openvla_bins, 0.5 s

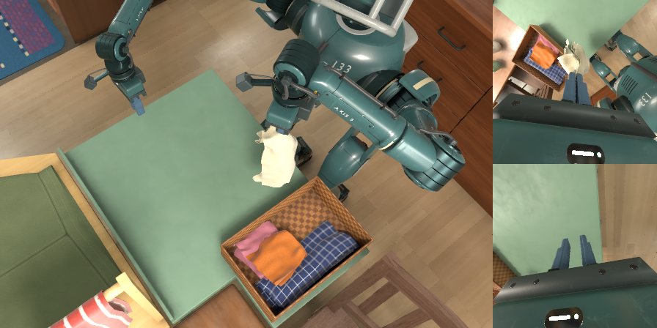R -298 -155 1304, 11 60 79, -59 -60 54, 20. L 73 -75 955, -4 41 91, 39 -83 40, 2. Base. Camera 1212, 4 -42 -91

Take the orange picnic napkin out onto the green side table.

128 128 128 128 128 128 47 97 115 152 126 152 181 0 128 128 128
